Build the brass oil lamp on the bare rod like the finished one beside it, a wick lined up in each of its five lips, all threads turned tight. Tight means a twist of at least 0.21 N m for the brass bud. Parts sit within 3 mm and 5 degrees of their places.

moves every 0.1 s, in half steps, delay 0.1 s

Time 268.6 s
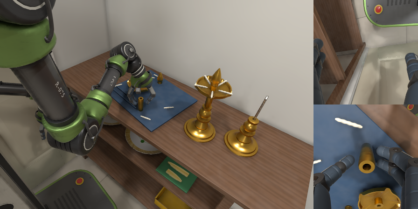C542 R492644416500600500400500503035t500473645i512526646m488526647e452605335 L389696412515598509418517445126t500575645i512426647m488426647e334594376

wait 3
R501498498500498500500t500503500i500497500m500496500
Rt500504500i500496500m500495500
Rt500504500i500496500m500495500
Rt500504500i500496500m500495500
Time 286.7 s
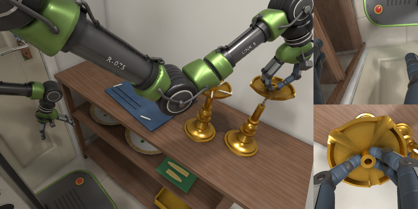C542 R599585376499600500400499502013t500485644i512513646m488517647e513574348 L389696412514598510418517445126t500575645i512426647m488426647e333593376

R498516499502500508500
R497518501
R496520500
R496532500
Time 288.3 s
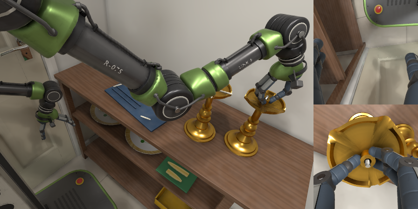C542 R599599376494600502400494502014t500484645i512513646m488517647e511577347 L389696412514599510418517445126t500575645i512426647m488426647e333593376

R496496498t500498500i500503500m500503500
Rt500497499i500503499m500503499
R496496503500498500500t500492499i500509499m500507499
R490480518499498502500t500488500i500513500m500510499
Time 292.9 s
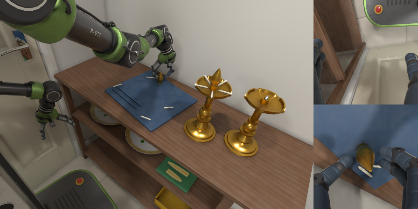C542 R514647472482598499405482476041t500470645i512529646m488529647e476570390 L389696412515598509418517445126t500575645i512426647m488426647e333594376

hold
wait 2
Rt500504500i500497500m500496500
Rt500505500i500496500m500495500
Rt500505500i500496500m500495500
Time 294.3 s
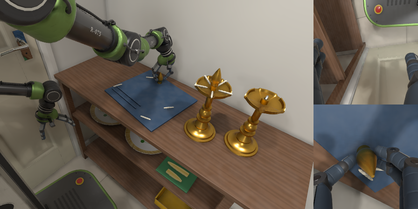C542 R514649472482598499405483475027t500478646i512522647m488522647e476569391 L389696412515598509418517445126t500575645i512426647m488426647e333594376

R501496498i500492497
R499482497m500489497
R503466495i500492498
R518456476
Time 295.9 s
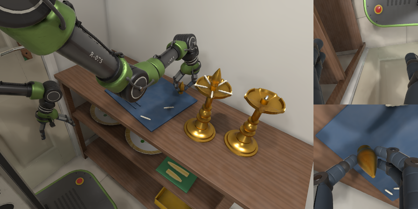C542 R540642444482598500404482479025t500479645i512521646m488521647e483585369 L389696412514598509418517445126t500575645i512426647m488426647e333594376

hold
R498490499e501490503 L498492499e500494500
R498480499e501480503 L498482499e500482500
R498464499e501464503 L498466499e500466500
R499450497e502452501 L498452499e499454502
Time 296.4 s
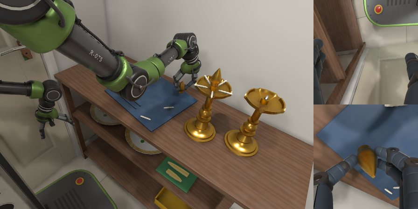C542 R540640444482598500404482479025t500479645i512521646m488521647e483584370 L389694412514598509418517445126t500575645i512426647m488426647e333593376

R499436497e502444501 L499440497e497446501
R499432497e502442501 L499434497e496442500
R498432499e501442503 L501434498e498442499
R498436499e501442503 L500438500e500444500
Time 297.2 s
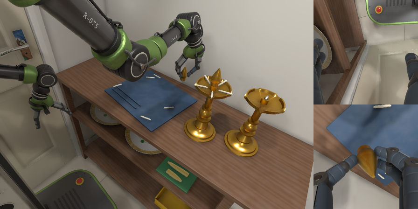C542 R540621444482598500404482479025t500479645i512521646m488521647e483566370 L389675412514598510418517445126t500575645i512426647m488426647e333575376

R499444497e502444501 L499446497e502446501
R499444497e502444501 L499446497e499446502
R498444499e501444503 L499446497e501446503
R498444499e501444503 L498446499e502446501
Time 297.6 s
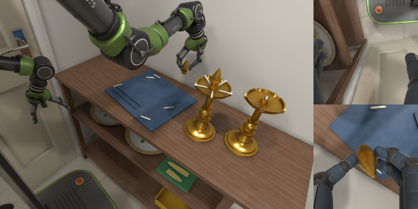C542 R540612444482598500404482479025t500479645i512521646m488521647e483557369 L389666412514598509418517445126t500575645i512426647m488426647e333566376

R498444499e501444503 L498446499e502446501
R499448497e502444501 L498450499e504448502
R499458497e502446501 L501460498e504452505
R499472497e502462501 L501474498e504468505
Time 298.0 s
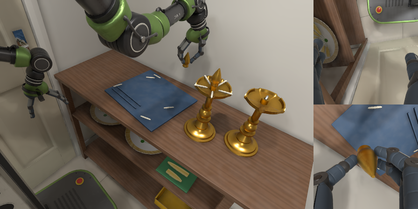C542 R540603444482598500404482479025t500479645i512521646m488521647e483548370 L389657412514599509418517445126t500575645i512426647m488426647e333556376

hold
L498496499
hold
hold
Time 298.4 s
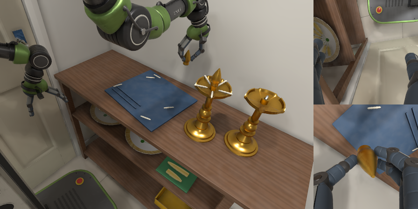C542 R540601444482598500404482479025t500479645i512521646m488521647e483544369 L389655412515598509418517445126t500575645i512426647m488426647e333552376

hold
R518490480
R540484460500502500500
R569474433501504498500
R591468413
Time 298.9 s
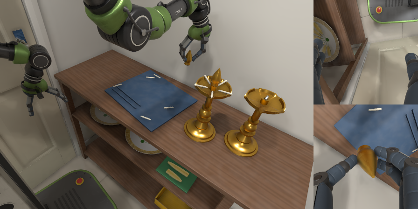C542 R542600442482598500404482479025t500479645i512521646m488521647e483544368 L389655413515598509418517445126t500575645i512426647m488426647e333552376

R603464399504504497500
R612462392504504497500
R610460391501506498500
R608458391501506498500
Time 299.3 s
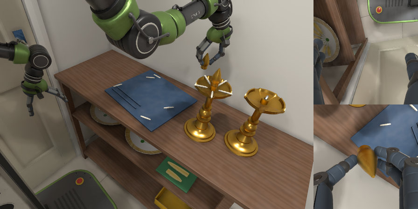C542 R559595427483599502403484481025t500479645i512521646m488521647e489545362 L389655412515598509418517445126t500575645i512426647m488426647e333552376

R601458387
R597460382500506500500
R591462376498506499500
R586464372497508501500
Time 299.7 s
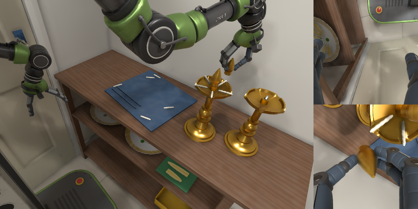C542 R577589408483599503403484484025t500479645i512521646m488521647e498543355 L389655412514598509418517445126t500575645i512426647m488426647e333552376

R583468370497506501500
R579470372499506502500
R566484392499506502500
R550496418
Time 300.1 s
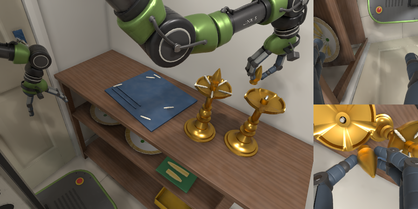C542 R592584387483598503402483488025t500479645i512521646m488521647e506540348 L389655412514598509418517445126t500575645i512426647m488426647e333552376

R529500452
R511500476
R499496493498500499500
hold
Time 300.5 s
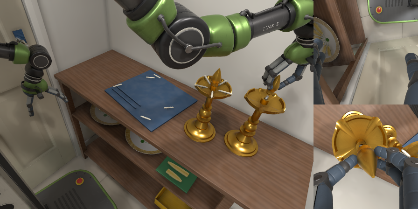C542 R599584376482598503402482490025t500479645i512521646m488521647e511537344 L389655412514599510418517445126t500575645i512426647m488426647e333552376

hold
R497496501
hold
hold
R499504502504500500500
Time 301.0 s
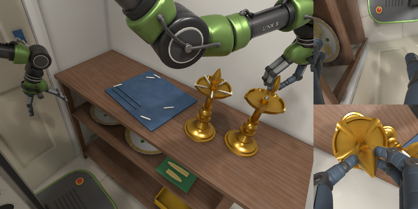C542 R599584376482598502402482490025t500479645i512521646m488521647e511537344 L389655412514598510418517445126t500575645i512426647m488426647e333552376

R499512502507500499500
R499518502
R497518501
R497518501
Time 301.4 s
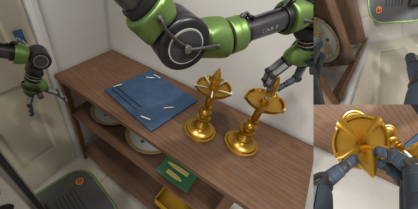C542 R599586377482598505402483489025t500479645i512521646m488521647e510538343 L389655412514598509418517445126t500575645i512426647m488426647e333552376

R497516501500504500500
R496510498500524500500
R496504498500550500500
R494500494504584502500
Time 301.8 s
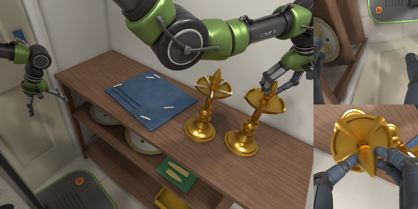C542 R599589377482598506402483493025t500479645i512521646m488521647e510538343 L389655412514598510418517445126t500575645i512426647m488426647e333552376

R494498494507612504500t500510497m500488496
R491498495513632505500
R491498495519638506500
R491498495528640506500
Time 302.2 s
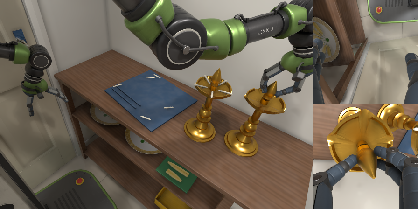C542 R599590376487597518413480546025t500479645i512521646m488521647e510538344 L389655412514598509418517445126t500575645i512426647m488426647e333552376

R489500496535640508500
R488500498533640507500
R488500500530640507500
R489502503526640510500
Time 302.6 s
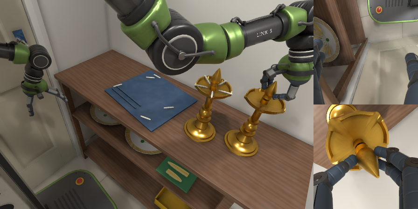C542 R598589376508592538473465590025t500479645i512521647m488521647e508540342 L389655412514598510418517445126t500575645i512426647m488426647e333552376

R490502506526642510500
R491502509525642509500
R492504510525640509500
R496504511525640509500
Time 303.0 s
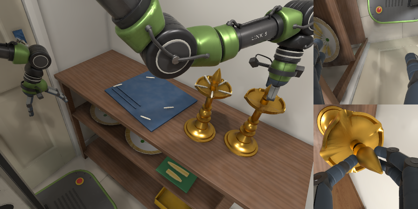C542 R597589376535588533546453575025t500479645i512522647m488521647e506542342 L389655412515598510418517445126t500575645i512426647m488426647e334552376

R499504511527640508500
R500504512527640508500
R503504511526642507500
R504504509526642507500
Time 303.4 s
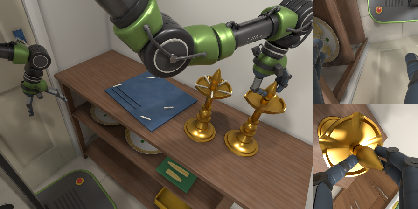C542 R597589376549587510586451512025t500479645i512522647m488521647e505542343 L389655412515598510418517445126t500575645i512426647m488426647e334552376

R507502508526642507500
R508502507527642506500
R507502504527642506500
R508502502527642506500m500491497
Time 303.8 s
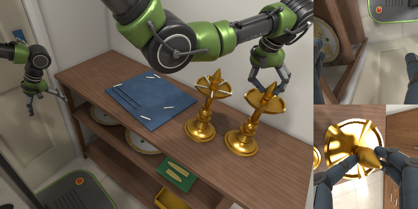C542 R597589377541589483567457440025t500478645i512521647m488520646e506541345 L389655413515598509418517445126t500575645i512426647m488426647e334552376

R507504499527642506500
R508504498527642506500
R506502497527642506500i500494498m500493498
R507502495526642507500
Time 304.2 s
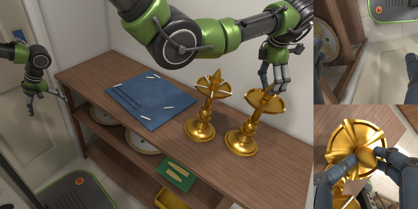C542 R598589378517594470501470405024t500477646i512520646m488518645e508539345 L389655413514598509418517445126t500575645i512426647m488426647e334552376

R506502494524638506500
R506502494520618504500
R503502495517592502500t500513496i500496500m500495500
R502502496512558500500
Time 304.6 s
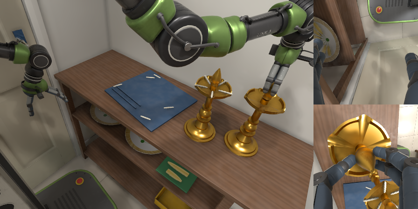C542 R598589377491598480433479429024t500477646i512519645m488518645e510537345 L389655412514598509418517445126t500575645i512426647m488426647e333552376

hold
hold
Rt500513496i500493498m500493498
hold
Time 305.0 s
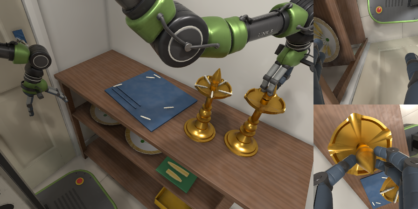C542 R598590377487598487417482447025t500478646i512521646m488519646e510537345 L389655412514598509418517445126t500575645i512426647m488426647e333552376

hold
R497502496t500506498i500496499m500497499
R497502496500498500500t500500499i500500501m500500501
R497502496498496499500t500498500i500502500m500502500
R499502497498492499500t500498500i500503500m500503500
R498500499495472497500t500497500i500504499m500504499
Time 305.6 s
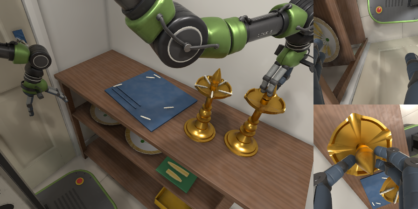C542 R598590377487598487418482446028t500475646i512522647m488520646e510537345 L389655412514598509418517445126t500575645i512426647m488426647e333552376

R497498501493448496500t500496500i500504500m500506500
R495498502487414495500
R494498503482388492500
R494498503480370491500
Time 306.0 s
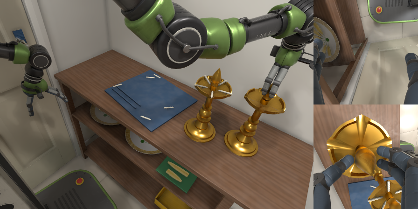C542 R598590377495597478439480423037t500472646i512526646m488526646e510538345 L389655412514598510418517445126t500575645i512426647m488426647e333552376

R492498502478362490500i500501500
R493498501477358492500t500501500
R491500500477358492500
R494500499477358492500
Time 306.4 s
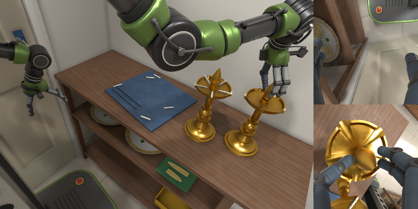C542 R598590377521594471509469405038t500472646i512527646m488526646e508540345 L389655412514598509418517445126t500575645i512426647m488426647e333552376

R492500498477358492500
R493500496477358492500
R494498494477360492500
R496498495477360492500
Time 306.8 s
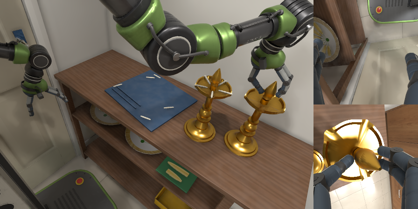C542 R597590377544589487572456446037t500472646i512527646m488526646e506542344 L389655412514598509418517445126t500575645i512426647m488426647e333552376

R497498494477360492500
R497500494476358494500
R498498495474358493500
R498498495475358491500
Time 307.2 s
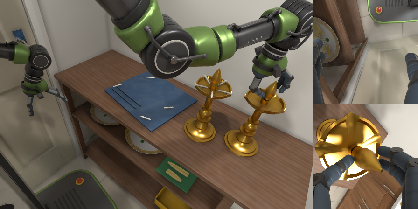C542 R598590376548586514584450520037t500472646i512527646m488526646e505543342 L389655412514598509418517445126t500575645i512426647m488426647e333552376

R500498496475358491500
R500498496477358492500
R502498496475358491500
R502498496475360491500
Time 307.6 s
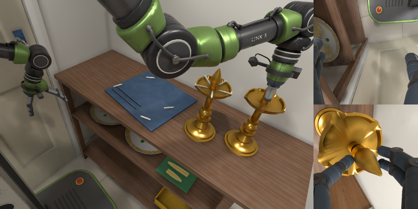C542 R598590376531588536538453580037t500472646i512527646m488526646e506542342 L389655412514598509418517445126t500575645i512426647m488426647e333552376

R503498499475360491500
R503496499475360491500
R502496501475358491500
R502498501475358491500
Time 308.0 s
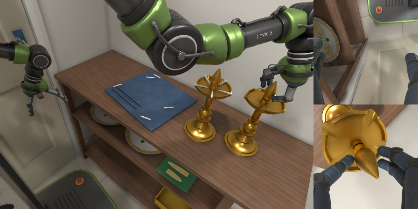C542 R598590376504592539464465587037t500472646i512527646m488526646e508540342 L389655412514598510418517445126t500575645i512426647m488426647e333552376

R501496503476358489500
R500496504476360489500
R500498504478364490500
R500498504480382491500
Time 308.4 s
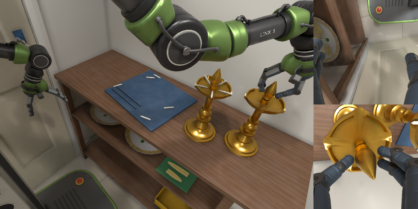C542 R598590377484597520409478535037t500472646i512527646m488526646e510538343 L389655412514598510418517445126t500575645i512426647m488426647e333552376

R499498502485408494500
R499496502491442495500
hold
hold
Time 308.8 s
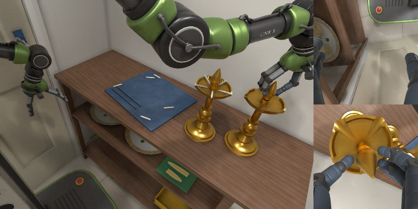C542 R599590377481598502402482488037t500472646i512527646m488526646e511537344 L389655412514598509418517445126t500575645i512426647m488426647e333552376

hold
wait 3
R496498500
R493498501
hold
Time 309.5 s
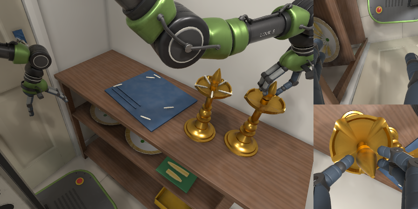C542 R599590377481598502403482486037t500472646i512527646m488526646e511537344 L389655412514598509418517445126t500575645i512426647m488426647e333552376

hold
hold
R498498499t500505500i500496500m500497500
R499498497m500496500
R499496497500502500500t500506500i500495500
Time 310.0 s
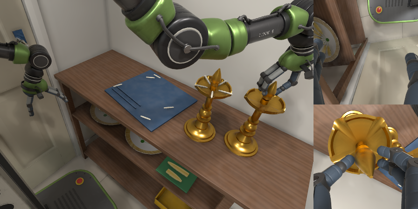C542 R598590377481598502403482486034t500474646i512525646m488525646e510538344 L389655412514598509418517445126t500575645i512426647m488426647e333552376

Rt500500499i500495500m500496500
Ri500496500m500496500
R496498498500506500500i500495500m500496500
R496498498504524500500i500501500m500496500
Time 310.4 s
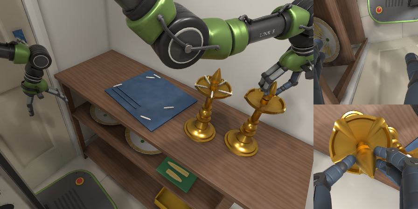C542 R598590377481598502403482487029t500475645i512521647m488521646e510537344 L389655412514598509418517445126t500575645i512426647m488426647e333552376

R497498496508550502500t500502500i500499500m500499500
R497498496513584505500t500506499i500497499m500497499
R497500494518614508500t500510498i500493498m500495498
R495500493521632507500t500507498i500495498m500496498
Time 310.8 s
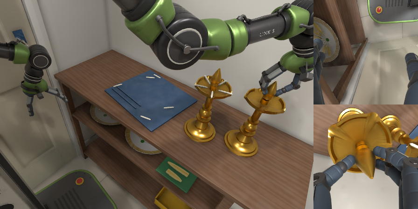C542 R598590377482598513404480517027t500475645i512520647m488520646e510538344 L389655412514598509418517445126t500575645i512426647m488426647e333552376

R493500492523640508500t500508498i500494498m500495498
R492500493523642508500m500494498
R491500495523642508500t500508498i500493498m500493498
R490500497522642510500t500509498i500492498m500492498
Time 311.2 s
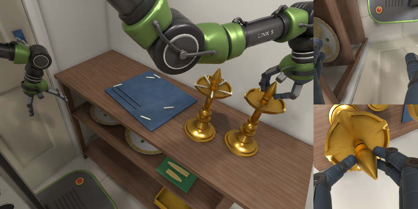C542 R598590376498594535445469578026t500477645i512520646m488520646e508540342 L389655412514598510418517445126t500575645i512426647m488426647e333552376

R489500499524640511500i500491497m500491497
R490500501525640509500
R491500504525640509500
R492498502525642509500t500506498i500494498m500493498
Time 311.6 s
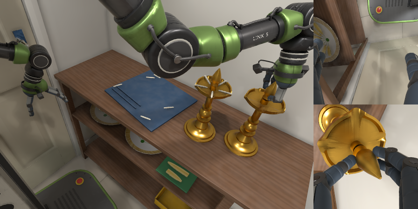C542 R598591376524589539519457588026t500477645i512519647m488520646e506542342 L389655412514598510418517445126t500575645i512426647m488426647e333552376

R494496503525642509500t500507498
R494496503525642509500t500506498i500495498
R495496504525642509500
R495498504525642509500
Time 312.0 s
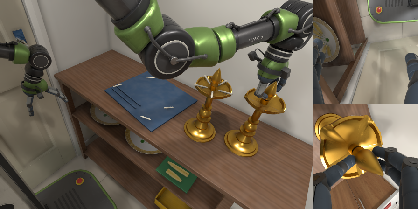C542 R597591377546586521577450540027t500476645i512519647m488520647e505543342 L389655412514598509418517445126t500575645i512426647m488426647e333552376

R495496504525642509500
R498496504525642509500
R498496504525642509500
R498496504525642509500
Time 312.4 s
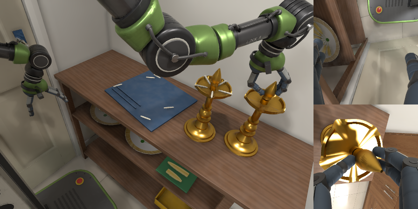C542 R598591377547588493581453464027t500476645i512519646m488520646e505542343 L389655412514598509418517445126t500575645i512426647m488426647e333552376

R498496504525640509500
R501496503525640509500t500509498i500494499m500492498
R502496501525642509500t500510497i500494498
R502496501526642507500t500511497i500493498m500491497
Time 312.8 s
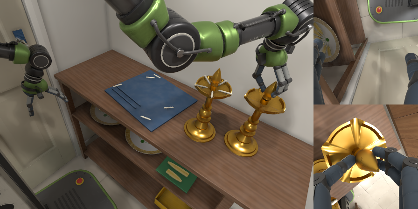C542 R598590377528592473530465411027t500475645i512519646m488520646e507540345 L389655412514598510418517445126t500575645i512426647m488426647e333552376

R501498498526642507500
R501498498524642506500
R502500496523638508500
R502500496519618506500
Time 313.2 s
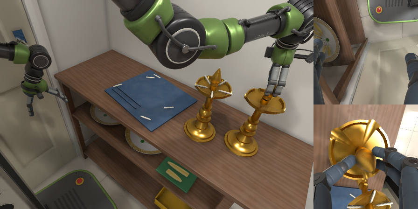C542 R598590377500597475455478414025t500476645i512518646m488519646e509538345 L389655412514598510418517445126t500575645i512426647m488426647e333552376

R499500497516594504500
R498498499509558500500
hold
hold
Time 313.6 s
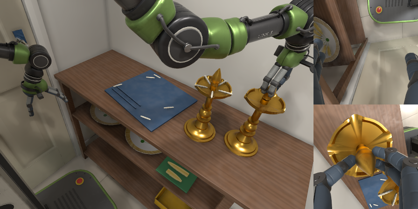C542 R598590377487598487418482445025t500477645i512518646m488519646e510537345 L389655412514598510418517445126t500575645i512426647m488426647e333552376

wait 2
Rt500507498i500495499m500494498
R497500501500498500500t500502500i500498500m500498500
R497500501500496500500t500499500i500501500m500501500
R497498501498492499500t500498500i500502500m500502500
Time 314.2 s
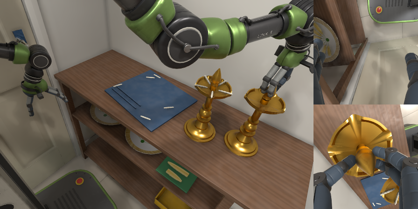C542 R598590377487598487417482447026t500477645i512519646m488520646e510537345 L389655412514598510418517445126t500575645i512426647m488426647e334552376

R496498500495474497500t500496500i500503500m500503500
R495498502490448497500m500503500
R493498501485414494500t500499500
R493498501481386494500i500501499
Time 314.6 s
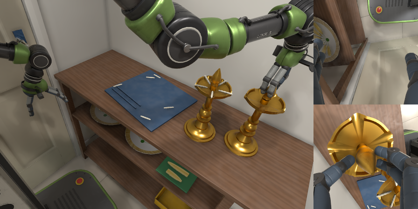C542 R598590377490598484425482437032t500473645i512523647m488523646e510538345 L389655412514598509418517445126t500575645i512426647m488426647e334552376

R493500501478368490500
R491500500477362492500i500503500m500502500
R491500500477360492500t500499500
R491498500477358492500m500502500
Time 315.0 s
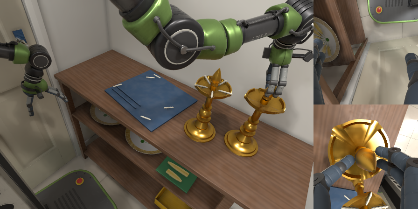C542 R598591377510595471481474405034t500473645i512524646m488524646e508539345 L389655412514598510418517445126t500575645i512426647m488426647e333552376

R494500499477358492500i500502500
R492500498477358492500m500501500
R493500496477360492500
R494498494477360492500
